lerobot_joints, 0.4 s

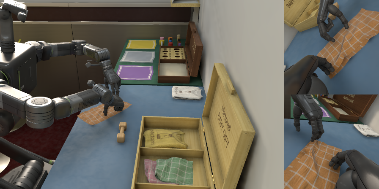R joints 96 31 -97 90 -77 39 -172, 527 10 817, -24 26 -94, 64 76 4, 60, tips 15 9 125, 24 84 125, 6 84 125, -10 41 66, -22 39 59. L joints 79 58 -69 112 78 -63 4, 493 190 825, -3 4 -100, -67 74 5, 60, tips 15 -9 124, 24 -84 126, 6 -84 126, -10 -40 66, -22 -39 60. Torso joints 183. Base. Camera 796 -1199 1561, -8 88 -47, 100 8 -1
{"right_j1.pos": 96.4, "right_j2.pos": 31.3, "right_j3.pos": -97.2, "right_j4.pos": 90.4, "right_j5.pos": -77.4, "right_j6.pos": 39.3, "right_j7.pos": -172.0, "right_grip.pos": 63, "right_thumb_x.pos": 15.2, "right_thumb_y.pos": 9.2, "right_thumb_z.pos": 124.7, "right_index_x.pos": 23.8, "right_index_y.pos": 84.3, "right_index_z.pos": 125.1, "right_middle_x.pos": 6.5, "right_middle_y.pos": 84.3, "right_middle_z.pos": 125.1, "right_ring_x.pos": -9.5, "right_ring_y.pos": 40.6, "right_ring_z.pos": 66.1, "right_little_x.pos": -21.7, "right_little_y.pos": 39.5, "right_little_z.pos": 59.1, "left_j1.pos": 78.6, "left_j2.pos": 58.2, "left_j3.pos": -69.4, "left_j4.pos": 112.2, "left_j5.pos": 78.5, "left_j6.pos": -62.6, "left_j7.pos": 3.7, "left_grip.pos": 63, "left_thumb_x.pos": 15.1, "left_thumb_y.pos": -9.1, "left_thumb_z.pos": 124.4, "left_index_x.pos": 23.5, "left_index_y.pos": -84.1, "left_index_z.pos": 125.6, "left_middle_x.pos": 6.1, "left_middle_y.pos": -84.4, "left_middle_z.pos": 125.5, "left_ring_x.pos": -9.6, "left_ring_y.pos": -40.0, "left_ring_z.pos": 66.3, "left_little_x.pos": -21.6, "left_little_y.pos": -39.1, "left_little_z.pos": 59.9, "t1.pos": 183.3, "forward.pos": 0.0, "left.pos": 0.0, "turn_left.pos": 0.0}

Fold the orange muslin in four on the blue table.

{"right_j1.pos": 96.3, "right_j2.pos": 31.3, "right_j3.pos": -97.2, "right_j4.pos": 90.5, "right_j5.pos": -77.5, "right_j6.pos": 39.1, "right_j7.pos": -172.0, "right_grip.pos": 63, "right_thumb_x.pos": 14.7, "right_thumb_y.pos": 8.3, "right_thumb_z.pos": 124.2, "right_index_x.pos": 23.6, "right_index_y.pos": 84.9, "right_index_z.pos": 124.7, "right_middle_x.pos": 6.4, "right_middle_y.pos": 84.2, "right_middle_z.pos": 125.2, "right_ring_x.pos": -9.5, "right_ring_y.pos": 40.6, "right_ring_z.pos": 66.2, "right_little_x.pos": -21.4, "right_little_y.pos": 39.5, "right_little_z.pos": 58.6, "left_j1.pos": 80.0, "left_j2.pos": 60.5, "left_j3.pos": -67.6, "left_j4.pos": 115.2, "left_j5.pos": 80.6, "left_j6.pos": -64.5, "left_j7.pos": 6.2, "left_grip.pos": 63, "left_thumb_x.pos": 15.0, "left_thumb_y.pos": -9.5, "left_thumb_z.pos": 125.0, "left_index_x.pos": 23.5, "left_index_y.pos": -84.7, "left_index_z.pos": 124.7, "left_middle_x.pos": 6.1, "left_middle_y.pos": -84.5, "left_middle_z.pos": 125.5, "left_ring_x.pos": -9.6, "left_ring_y.pos": -40.0, "left_ring_z.pos": 66.4, "left_little_x.pos": -21.4, "left_little_y.pos": -39.1, "left_little_z.pos": 60.0, "t1.pos": 183.3, "forward.pos": 0.0, "left.pos": 0.1, "turn_left.pos": 0.0}
